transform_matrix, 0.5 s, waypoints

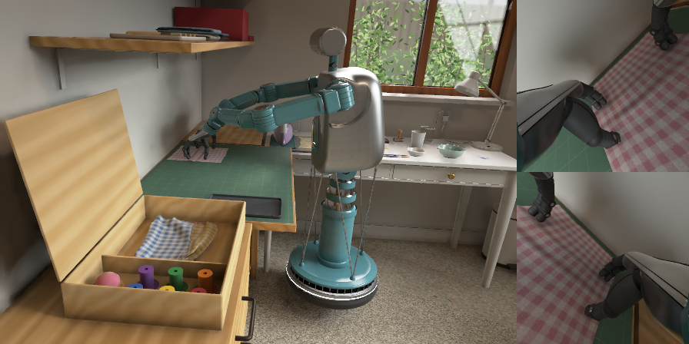R 678 -94 15, 0 0 -100, 100 -1 0, 63, tips 15 9 124, 24 87 125, 6 86 125. L 682 92 14, 0 0 -100, -100 2 0, 60, tips 15 -10 124, 24 -86 125, 6 -85 125. Base. Camera 315 1774 532, 5 -95 -32, -100 -6 4
right matrix: 0.014 1.000 0.000 0.678 1.000 -0.014 -0.003 -0.094 -0.003 0.000 -1.000 0.015; gripper: 0.063; thumb: 0.015 0.009 0.124; index: 0.024 0.087 0.125; middle: 0.006 0.086 0.125
left matrix: -0.017 -1.000 0.002 0.682 -1.000 0.017 0.002 0.092 -0.002 -0.002 -1.000 0.014; gripper: 0.060; thumb: 0.015 -0.010 0.124; index: 0.024 -0.086 0.125; middle: 0.006 -0.085 0.125
base: 0.000 0.000 0.000

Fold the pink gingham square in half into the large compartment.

right matrix: 0.014 1.000 -0.001 0.679 1.000 -0.014 -0.003 -0.094 -0.003 -0.001 -1.000 0.013; gripper: 0.041; thumb: 0.016 0.022 0.124; index: 0.023 0.078 0.125; middle: 0.006 0.077 0.124
left matrix: -0.017 -1.000 -0.001 0.683 -1.000 0.017 0.002 0.092 -0.002 0.001 -1.000 0.013; gripper: 0.059; thumb: 0.015 -0.011 0.124; index: 0.024 -0.083 0.125; middle: 0.006 -0.085 0.126
